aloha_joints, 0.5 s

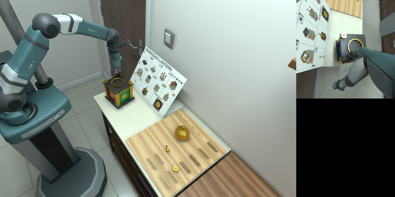R joints -90 42 81 57 142, 53 607 204, -37 48 -80, 49 -63 -60, 81, tips 15 -1 124, 25 94 125, 7 96 125. Torso joints 738. Base. Camera 826 -14 943, -43 52 -73, 75 66 3
[-1.566, 0.730, 1.416, 0.995, 2.475, 0.84, 0.015, -0.001, 0.124, 0.025, 0.094, 0.125, 0.007, 0.096, 0.125, 0.738, 0.000, 0.000, 0.000]

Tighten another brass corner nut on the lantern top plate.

[-1.573, 0.763, 1.389, 0.988, 2.918, 0.95, 0.015, 0.000, 0.124, 0.027, 0.113, 0.121, 0.007, 0.099, 0.126, 0.737, 0.000, 0.000, 0.000]
